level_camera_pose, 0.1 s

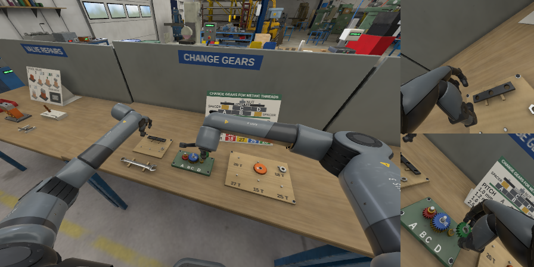R 22 501 414, 0 100 0, 13 0 99, 36, tips 17 20 124, 26 73 125, 6 72 124, -13 42 57. L -316 519 593, -1 100 0, -4 -1 -100, 24, tips 18 -18 108, 26 -74 109, 6 -44 75, -13 -40 67. Base. Head 7 42. Camera 602, 0 67 74, 100 0 0
R506625354500600500513500599036t500500500i500500500m500500500r500500500 L421630398499600500496499400024t500500500i500500500m500500500r500500500 B500500500 E500500

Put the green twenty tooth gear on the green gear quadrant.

R502628355500600501513499599021t501514498i499492499m500494498r500499501 L421629398499600500496500400024m500500501 E501500
